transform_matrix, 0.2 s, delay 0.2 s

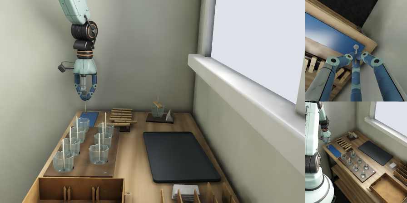R 291 367 77, 0 0 -100, 0 100 0, 0, tips 0 -9 147, 7 3 148, -7 3 148. Base. Camera 475 -847 390, 6 96 -26, 100 -6 4
matrix: -1.000 -0.003 -0.004 0.291 -0.003 1.000 -0.002 0.367 0.004 -0.002 -1.000 0.077; gripper: 0.000; thumb: 0.000 -0.009 0.147; index: 0.007 0.003 0.148; middle: -0.007 0.003 0.148
base: 0.000 0.000 0.000

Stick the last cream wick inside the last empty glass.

matrix: -1.000 -0.003 -0.004 0.291 -0.003 1.000 -0.002 0.367 0.004 -0.002 -1.000 0.095; thumb: 0.000 -0.004 0.145; index: 0.002 0.001 0.143; middle: -0.001 0.001 0.144
